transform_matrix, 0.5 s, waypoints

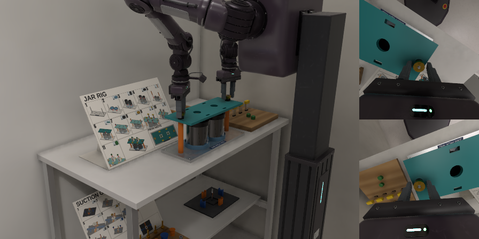R 380 -219 161, 0 0 -100, 23 97 0, 39. L 380 112 161, -1 -1 -100, -40 92 -1, 40. Base. Camera -578 1242 653, 61 -72 -33, -76 -65 0
right matrix: -0.974 0.229 -0.001 0.380 0.229 0.974 0.000 -0.219 0.001 0.000 -1.000 0.161; gripper: 0.039
left matrix: -0.916 -0.400 -0.005 0.380 -0.400 0.916 -0.010 0.112 0.009 -0.007 -1.000 0.161; gripper: 0.040
base: 0.000 0.000 0.000

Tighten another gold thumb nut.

right matrix: -0.981 -0.196 -0.003 0.380 -0.196 0.981 0.002 -0.219 0.003 0.002 -1.000 0.161; gripper: 0.040
left matrix: -0.671 -0.741 -0.006 0.380 -0.741 0.672 -0.006 0.112 0.008 0.001 -1.000 0.162
base: -0.001 0.000 0.000
